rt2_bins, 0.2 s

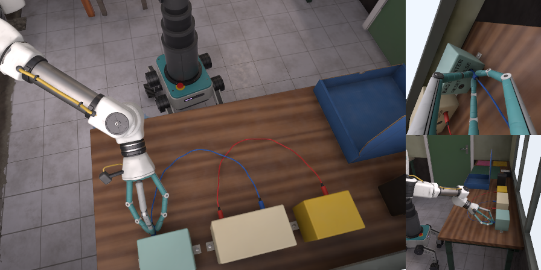R 760 -350 47, 81 -14 -58, -57 10 -82, 8, tips 0 -7 197, 9 7 199, -10 7 198. Base. Camera 887 -261 781, -40 17 -90, 39 92 0

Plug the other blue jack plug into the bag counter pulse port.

0 127 128 128 128 128 128 210 128 129 127 129 129 129 127 129 129 128 128 128
